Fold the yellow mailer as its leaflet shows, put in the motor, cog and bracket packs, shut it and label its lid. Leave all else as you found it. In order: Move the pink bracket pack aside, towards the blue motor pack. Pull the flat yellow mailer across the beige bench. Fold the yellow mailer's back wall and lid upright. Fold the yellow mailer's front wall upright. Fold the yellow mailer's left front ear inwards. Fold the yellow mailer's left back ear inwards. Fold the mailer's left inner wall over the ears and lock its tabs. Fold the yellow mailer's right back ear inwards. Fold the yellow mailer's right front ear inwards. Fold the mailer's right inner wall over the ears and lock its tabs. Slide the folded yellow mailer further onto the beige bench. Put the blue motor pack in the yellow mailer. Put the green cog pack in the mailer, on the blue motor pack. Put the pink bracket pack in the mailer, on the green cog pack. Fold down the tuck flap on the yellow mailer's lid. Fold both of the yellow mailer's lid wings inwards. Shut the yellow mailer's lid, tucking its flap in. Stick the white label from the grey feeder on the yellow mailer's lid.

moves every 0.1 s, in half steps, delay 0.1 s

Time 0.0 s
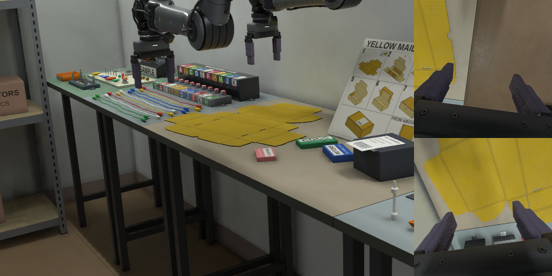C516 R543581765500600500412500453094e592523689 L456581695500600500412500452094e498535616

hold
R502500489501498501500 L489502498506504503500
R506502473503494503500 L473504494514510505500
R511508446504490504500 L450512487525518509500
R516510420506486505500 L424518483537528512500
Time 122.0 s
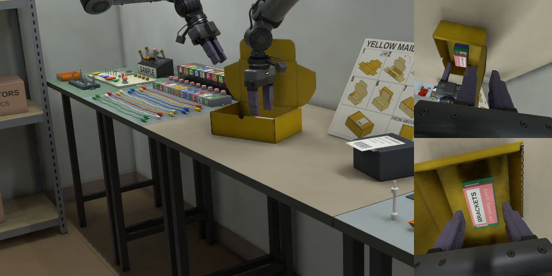C516 R532607698500600501436500423062e560507635 L506575746543583465563500577023e413515736

R532410463525500532500
R548414458533500545497
R556420461539500551500
R565426465545500553497
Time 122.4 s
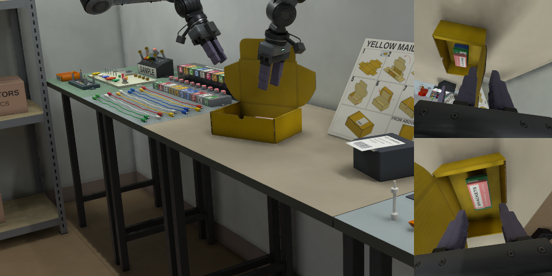C516 R538587691481597515436500423053e579502610 L506575746543583465563500577023e413515736

R567432472546500554500
R571438482546500554497
R569446495547500553500
R562456510547502553497
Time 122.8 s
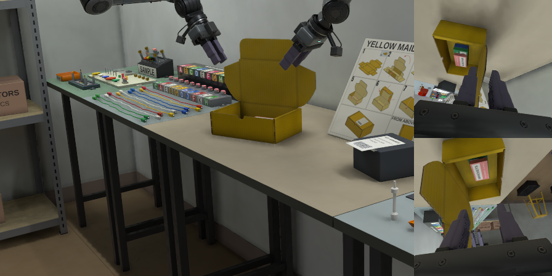C516 R554570683443568546437499423047e585500581 L506575746543583465563500577023e413515736

R554466529545502553500
R542476548544500551497
R528484556540502544500
R514492548528502532497
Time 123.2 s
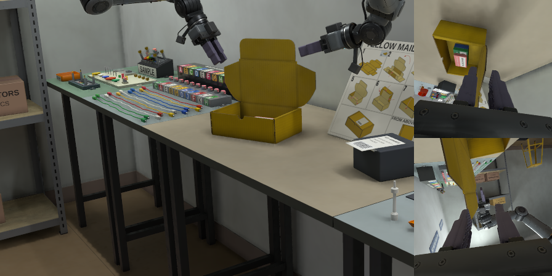C516 R564562687426528560437499423041e582505587 L506575746543583465563500577023e413515736

R505498529517500520500
R504500514508500509497
hold
R500500500500502500497
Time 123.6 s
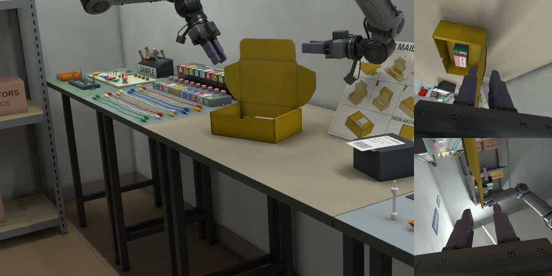C516 R567561696423500563437500423035e578508602 L506575746543583465563500577023e413515736

hold
R500500500500500500497
hold
R500500500500500500497
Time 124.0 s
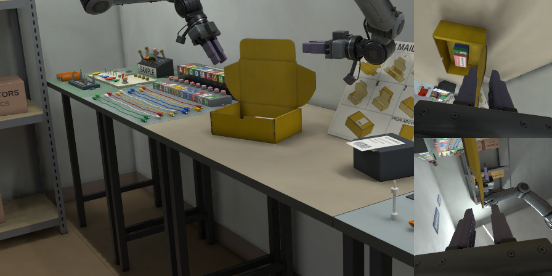C516 R567561696423500564436500423029e578508601 L506575746543583465563500577023e413515736

hold
R497500502500500500497 L502502499
R492500507 L503508498
R485500514 L506516494e503494505
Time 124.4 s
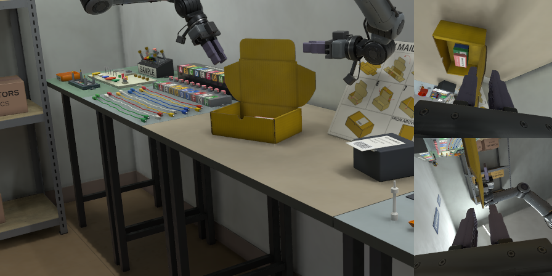C516 R567561696423500564436500423023e578508601 L506575746543583465563500577023e413515736

R474500520 L513528490e504490507
R468500525 L516532491500500500500e508494507
R468500528 L515532489e511498503
R470500524 L511528491e511502498
